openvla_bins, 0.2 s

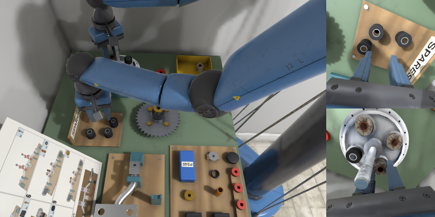R -182 -185 790, -3 56 83, -81 48 -35, 27. L -205 24 732, -4 56 83, -99 12 -12, 38. Base. Camera 676, 4 -56 -83

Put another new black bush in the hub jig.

129 122 119 128 128 128 46 146 131 126 128 128 128 104 128 128 128
